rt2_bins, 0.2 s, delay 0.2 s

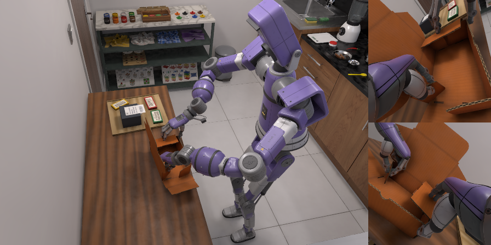R 483 -101 920, 32 9 -94, 90 26 34, 78, tips 15 0 124, 21 95 125, 4 92 125, -12 87 122. L 536 82 892, 11 1 -99, -59 80 -6, 0, tips 14 -40 123, 24 -53 126, 2 -51 123, -10 -42 55. Base. Camera 668 978 2030, -17 -72 -67, -98 20 2

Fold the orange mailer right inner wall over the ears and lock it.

0 128 128 127 128 128 130 54 128 128 128 128 128 128 128 128 128 128 128 128 128 128 128 128 128 128 255 128 128 128 128 128 128 128 128 128 128 128 128 128 128 128
